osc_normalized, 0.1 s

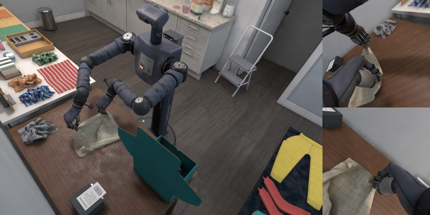R 638 -44 89, -1 5 -100, 100 9 -1, 0, tips 15 44 124, 21 53 126, 6 51 125, -12 47 122, -28 49 110. L 441 -56 91, 0 -5 -100, -100 0 0, 0, tips 16 -41 124, 22 -52 126, 8 -51 125, -13 -47 122, -27 -49 109. Base. Camera 868 768 1057, -55 -44 -71, -70 71 11

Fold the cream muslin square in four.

[-0.003, 0.038, 0.075, -0.001, -0.001, 0.024, 1.00, 0.000, 0.000, 0.000, 0.000, 0.000, 0.000, 0.000, 0.000, 0.000, 0.000, 0.000, 0.000, 0.000, 0.000, 0.000, -0.003, 0.043, 0.077, 0.004, -0.002, -0.008, 1.00, 0.000, 0.000, 0.000, 0.000, 0.000, 0.000, 0.000, 0.000, 0.000, 0.000, 0.000, 0.000, 0.000, 0.000, 0.000, 0.000, 0.000, 0.000]
